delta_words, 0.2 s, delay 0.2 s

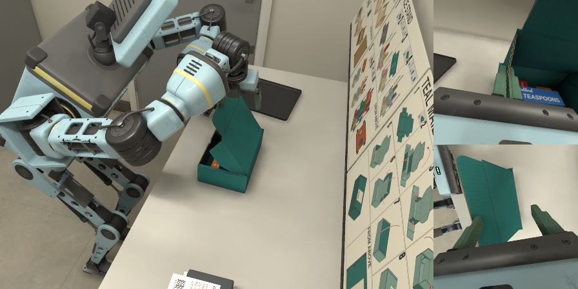R 95 630 855, 20 94 27, 95 -13 -28, 90. L 97 767 990, 92 22 -33, -34 3 -94, 2. Base. Camera 893, 3 68 73, 100 -4 0

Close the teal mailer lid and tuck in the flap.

R left 15 down 26 away 3 tipaway 0 L right 1 down 4 away 1 tipaway 1 tipleft 1 close 2 B500500500
